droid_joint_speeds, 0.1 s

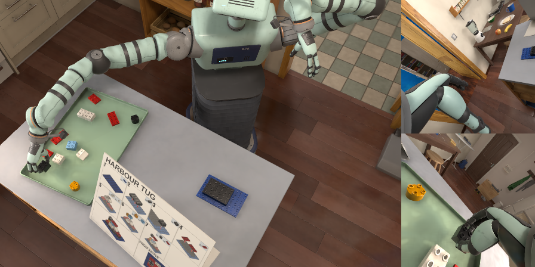R joints 52 96 -44 47 116 -60 18, 504 -753 45, 0 -1 -100, 82 -57 0, 27, tips 13 20 104, 18 59 105, 3 60 105. L joints 157 74 -82 117 164 -141 151, 382 158 334, 0 0 -100, -91 -42 0, 81, tips 13 10 103, 18 -89 104, 3 -90 105. Torso joints 144. Base. Camera 1121 -257 1199, -51 6 -86, 11 99 0

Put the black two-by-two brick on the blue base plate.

[-0.27, 0.63, -0.06, 1.13, -0.04, 0.18, 0.79, 0.85, 0.000, 0.000, 0.000, 0.000, 0.000, 0.000, 0.000, 0.000, 0.000, 0.00, 0.01, 0.00, 0.00, 0.00, 0.00, 0.00, 0.00, 0.000, 0.000, 0.000, 0.000, 0.000, 0.000, 0.000, 0.000, 0.000, 0.000, 0.000, 0.000, 0.00]
